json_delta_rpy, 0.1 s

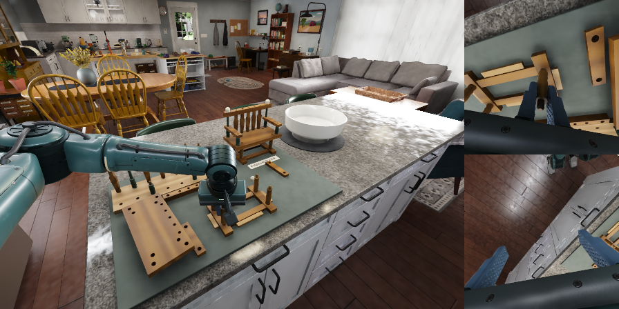R 337 -332 408, 0 0 -100, 0 100 0, 110. L 489 106 86, 26 5 -97, -19 98 0, 16. Base. Head 10 33. Camera 117 16 517, 83 15 -54, 17 -98 0

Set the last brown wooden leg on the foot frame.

{"left": {"position": {"x": 0.6, "y": 0.0, "z": -5.4}, "rotation": {"roll": 0.0, "pitch": 0.2, "yaw": 0.0}, "grip": 0.00}}
